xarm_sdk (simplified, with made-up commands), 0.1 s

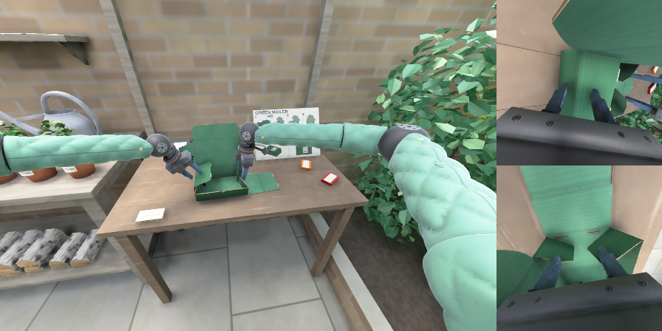R 810 -79 882, 3 19 -98, -99 -11 -5, 69. L 809 136 896, 20 -49 -85, -6 -87 49, 45. Base. Head -9 34. Camera 142 -10 1382, 81 -12 -57, -15 -99 0
right.set_servo_cartesian([810.0, -79.0, 882.1, -177.0, 10.4, -83.2])
right.set_gripper_position(532)
left.set_servo_cartesian([808.6, 136.2, 896.3, 150.0, -11.7, 2.5])
left.set_gripper_position(344)
base.move(0.0, 0.0, 0.0)
head.move(-8.5, 34.3)

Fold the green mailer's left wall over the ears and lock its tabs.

right.set_servo_cartesian([808.5, -79.6, 870.4, -179.2, 10.1, -83.8])
right.set_gripper_position(530)
left.set_servo_cartesian([813.7, 130.9, 871.5, 156.8, -15.3, 2.7])
left.set_gripper_position(337)
head.move(-8.5, 34.4)
